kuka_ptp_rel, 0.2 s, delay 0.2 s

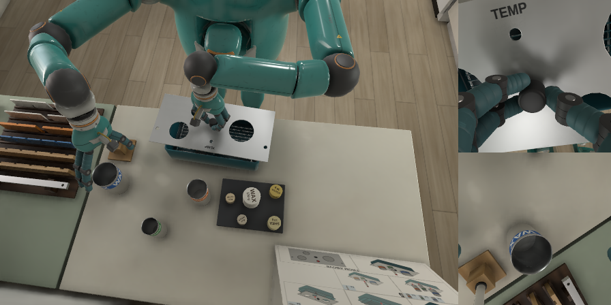R joints 86 58 -45 89 76 -100 70, 577 -235 220, 30 -1 -95, 87 -42 28, 126, tips 0 -75 146, 12 74 147, -12 74 147. L joints 101 36 -67 103 -84 96 -20, 395 -4 154, 1 1 -100, -32 -95 -1, 12, tips 0 15 145, 12 -12 146, -12 -15 147. Torso joints 472. Base. Camera 776 124 870, -38 -8 -92, -13 99 -4

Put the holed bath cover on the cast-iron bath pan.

L: PTP_REL {A1 -0.13, A2 -0.23, A3 -0.32, A4 0.03, A5 -0.28, A6 -0.07, A7 0.16}
L: GRIP(0.0)
